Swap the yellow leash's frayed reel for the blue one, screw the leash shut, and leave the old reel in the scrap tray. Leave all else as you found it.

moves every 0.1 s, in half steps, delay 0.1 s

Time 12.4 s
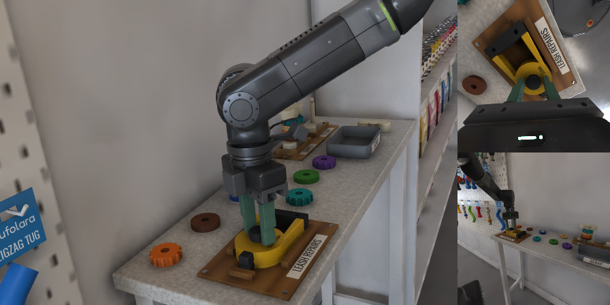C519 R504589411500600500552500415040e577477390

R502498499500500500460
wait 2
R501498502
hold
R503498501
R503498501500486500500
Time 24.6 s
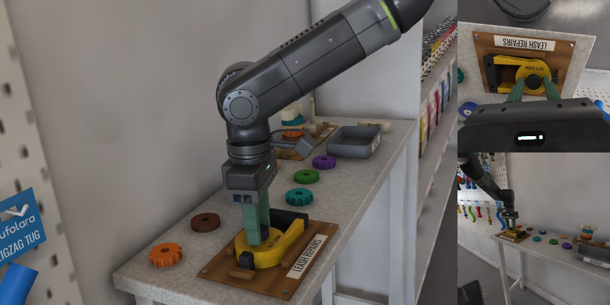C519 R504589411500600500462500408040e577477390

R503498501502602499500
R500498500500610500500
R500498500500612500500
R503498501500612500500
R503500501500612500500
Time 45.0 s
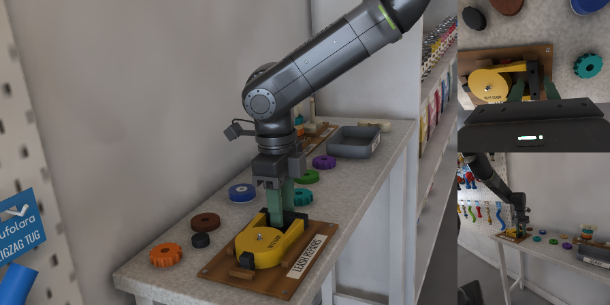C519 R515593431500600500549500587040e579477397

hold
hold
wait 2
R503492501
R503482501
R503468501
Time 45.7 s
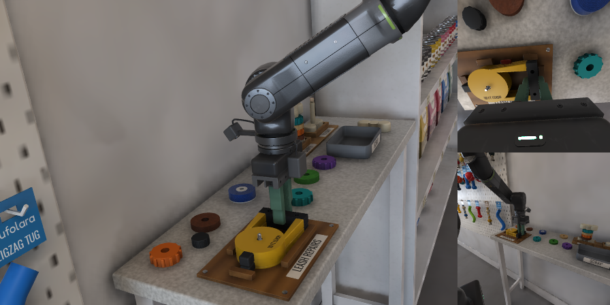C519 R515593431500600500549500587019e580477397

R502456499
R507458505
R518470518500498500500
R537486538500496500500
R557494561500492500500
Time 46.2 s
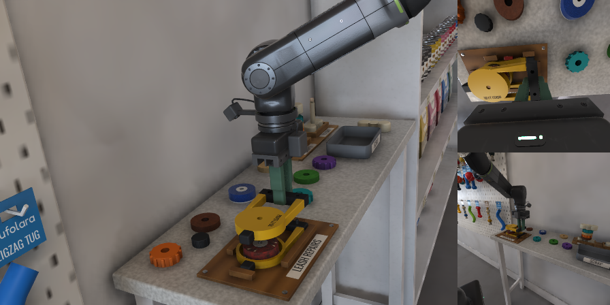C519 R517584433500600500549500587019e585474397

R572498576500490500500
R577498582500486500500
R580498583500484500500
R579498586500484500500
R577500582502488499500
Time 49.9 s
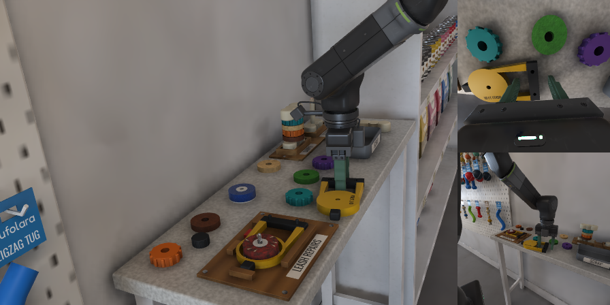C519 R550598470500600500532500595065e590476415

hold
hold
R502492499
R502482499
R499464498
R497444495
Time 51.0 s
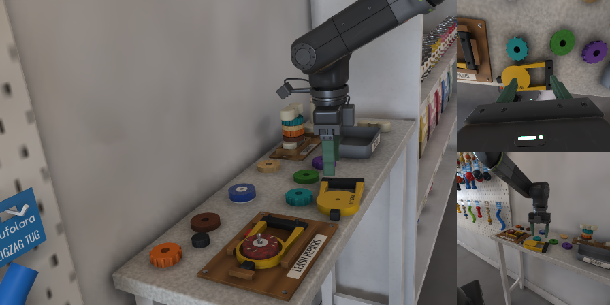C519 R542583459500600500532500595069e595472405

R429500408
R429500408500502500500
R429500408
R430500410498502501500
R430500410
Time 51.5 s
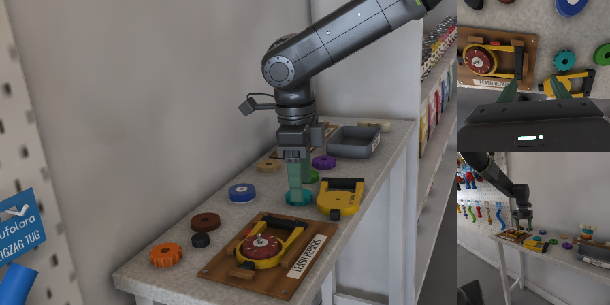C519 R523583435500600501533499595069e590473397

R428500411
R429500412
R443504426
R461514448
R479526472
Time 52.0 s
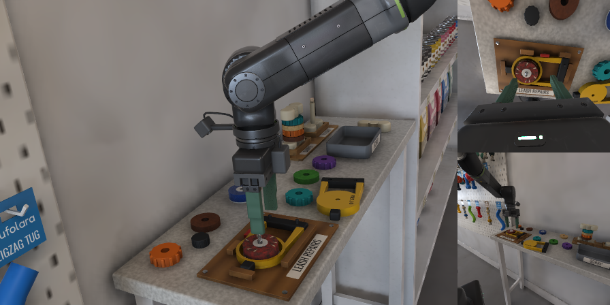C519 R506584413500600500533500594069e581475390

R493540490
R500542500
R503530501
R503516501
hold
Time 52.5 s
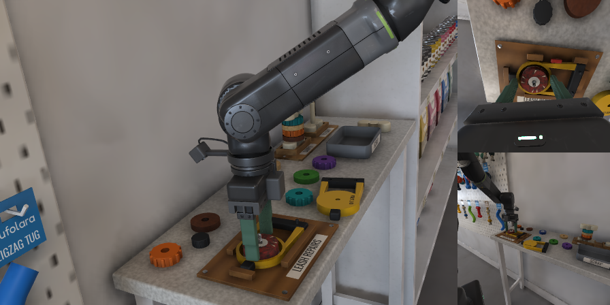C519 R504593410500600500533500594069e575478389

hold
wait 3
R503498501
R504498503
hold
R503498501
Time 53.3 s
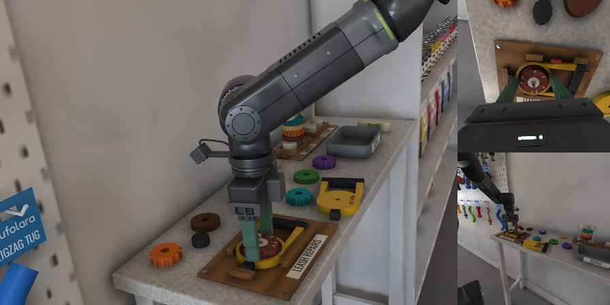C519 R504594411500600500533500594069e575478390

hold
R502498499500500500460
R502498499500500500460
R503498501500500500460
hold
R503498501500500500460
R502500499500500500490
R502498499500500500490
R502488499500500500490
R503476501
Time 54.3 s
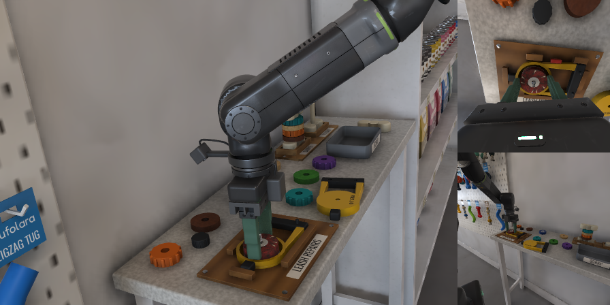C519 R504593410500600500533500594056e575478390

R503460501
R503450501
R504452504
R509460513
R524476539
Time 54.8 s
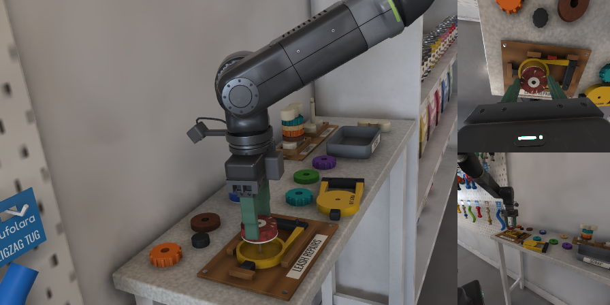C519 R504584411500600500533500594056e580476389

R541490564
R551498584
R556500593
R559500596
R559498596
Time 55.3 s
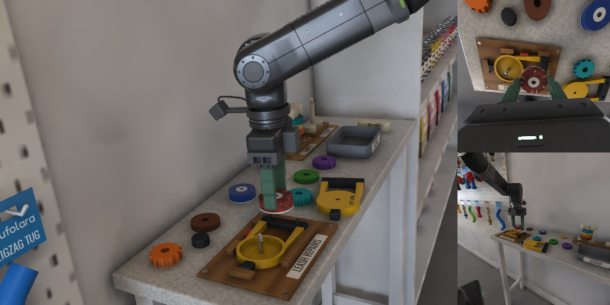C519 R514581428500600499533501594056e586474395

R559498596
R559498596500502500500
R557500597
R557500597
R557498597
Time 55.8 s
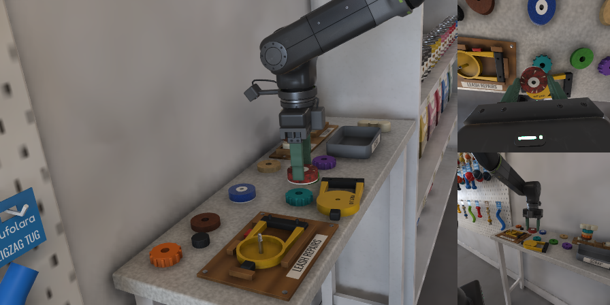C519 R529581454500600499534501594056e590474404

R559498596502502499500
R559498596
R556498595
R556498595
R558500594
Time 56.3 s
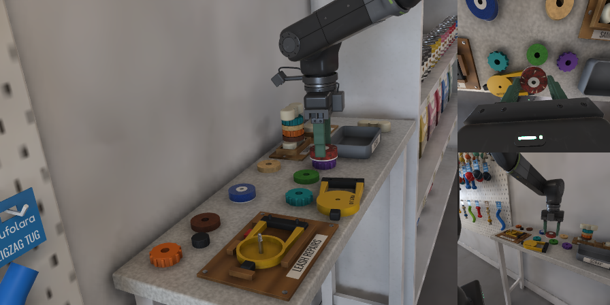C519 R544581480500600499535501594056e591476415

R559498596
R558498594
R558498594
R556500593
R554506589
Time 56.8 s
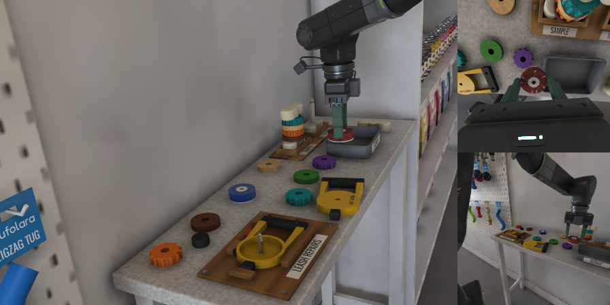C519 R559581506500600499535501594056e592481430

R549512580
R535516556
R518516531
R506508513
hold
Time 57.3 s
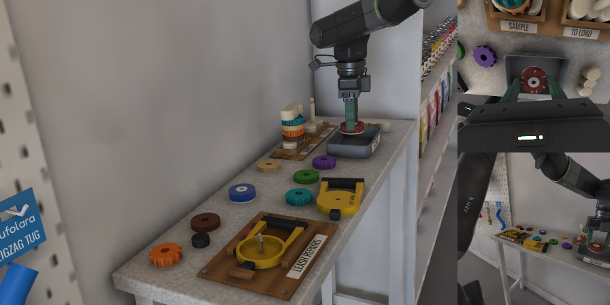C519 R569584525500600499535501594056e593488443

hold
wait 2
R500498496
R499498494
hold
hold
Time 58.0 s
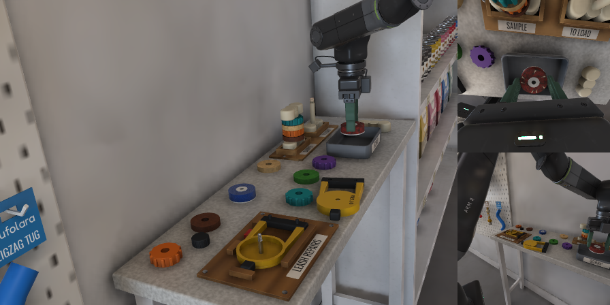C519 R569585525500600500535500594056e593488443

hold
R500506496
R502518495
R502534495
R501544497
R501538497
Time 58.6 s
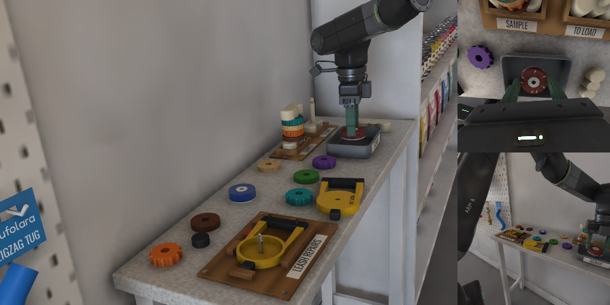C519 R569589524500600500535500594056e592489444

R501524497
R501510497
hold
hold
R499500498500502500513
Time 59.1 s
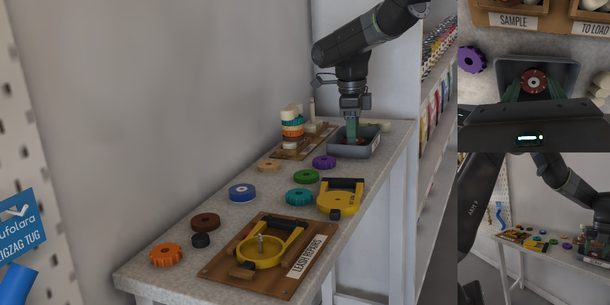C519 R569595524500600500535500594056e591491446

hold
hold
hold
R501498497
hold
R501492497
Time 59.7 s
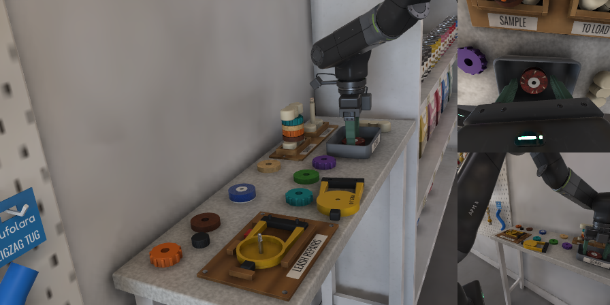C519 R569595524500600500535500594069e591491446

R501484497
R499466498
R499446498
R487444488
R467460474
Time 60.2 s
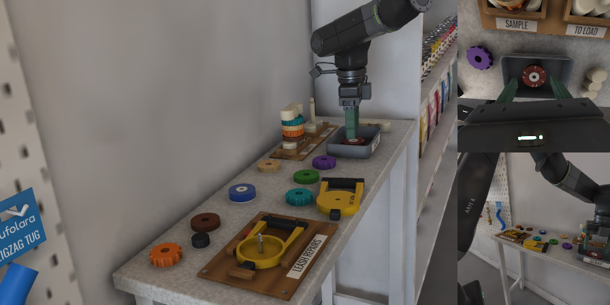C519 R569587524500600500536500593069e592489444

R443480457
R427492443500502500500
R416496435
R410498433500504500500
R410500433500506500500
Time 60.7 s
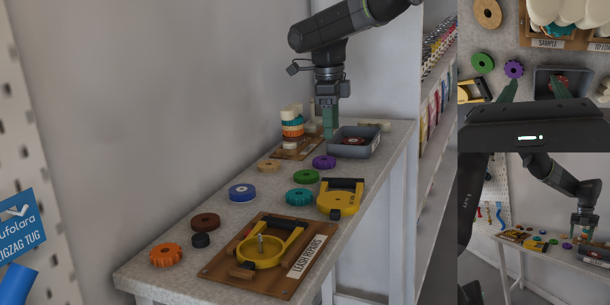C519 R551583510500600500536500593069e588485435

R411498435501506502500
R413498434501506502500
R412498432498506501500
R412500432498506501500
R411500435500506500500
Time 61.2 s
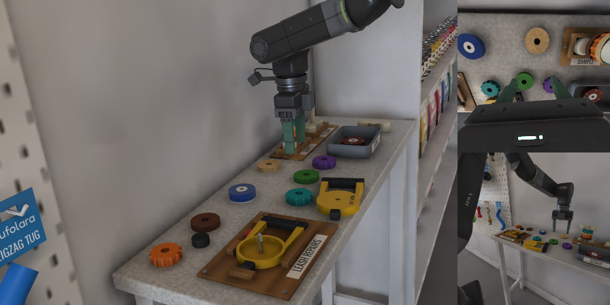C519 R528583492500600500542500591069e579485426

R411498435500506500500
R413498434
R417502437499502503500
R421508441501502502500
R438520453
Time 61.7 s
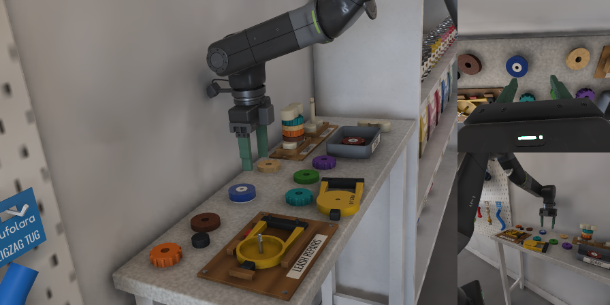C519 R504584475500600500545500589069e569487419

R462534470
R485534487
R498526496
R502512499
hold
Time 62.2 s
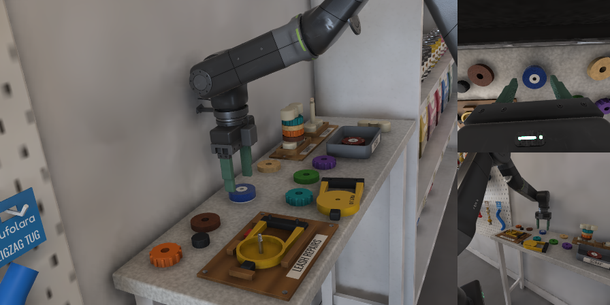C519 R497591469500600500546499589069e562491417

hold
hold
hold
R505498502
hold
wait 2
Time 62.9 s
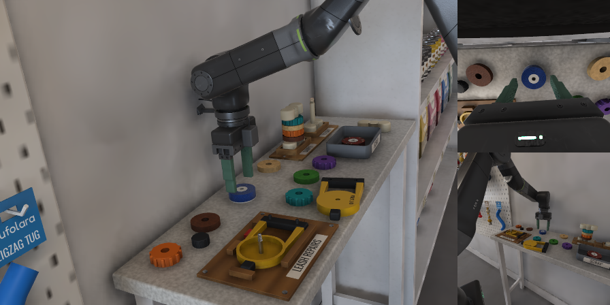C519 R497591470500600500546500589069e562491418

R504508500
R507516501
R507522501
R504520500
hold
R502502499
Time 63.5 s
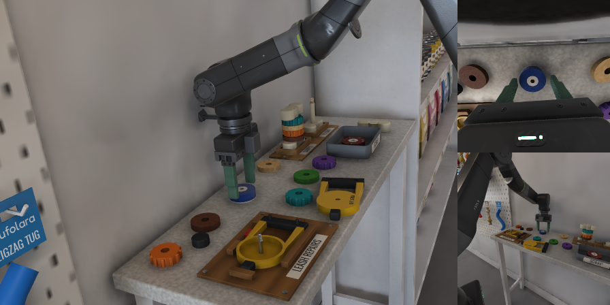C519 R498595470500600500546500589069e561492418

hold
hold
R502498499498500501460
R502498499498500501460
R503498501500502500460
hold
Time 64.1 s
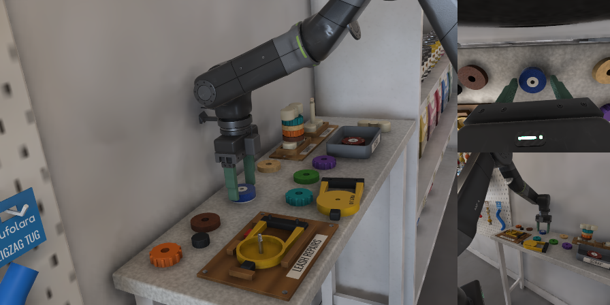C519 R498596470500600500546500589069e561492419

R502498499500500500460
R502498499500498500490
R502494499500500500490
R504482498500500500490
R503462496
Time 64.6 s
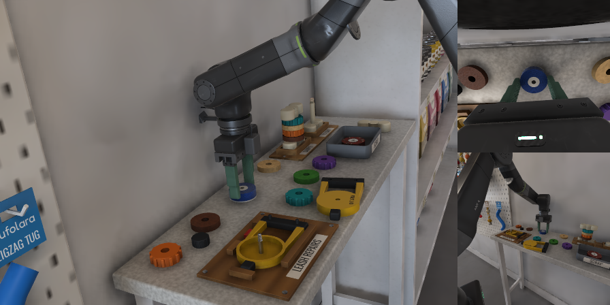C519 R498595470500600500546500589057e561492419

R502442495
R504436478
R508444449
R509464419500498500500
R510482399500496500500
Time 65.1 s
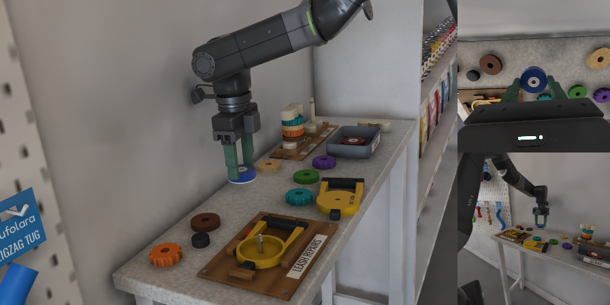C519 R499582462500600500546500589057e567487413

R511494387500494500500
R513498384500494500500
R514498385500494500500
R512498386498494501500
R512500389
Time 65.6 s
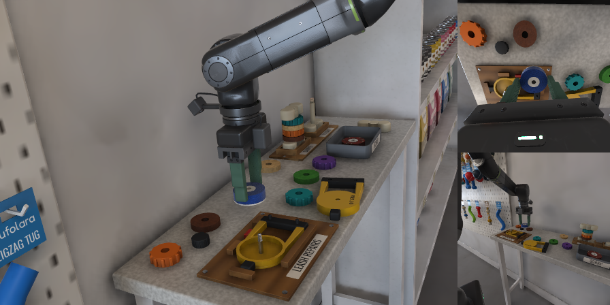C519 R502581433500600501541499591057e575479399

R512500394498496501500
R511504414
R506508445
R504510473499500498500
hold
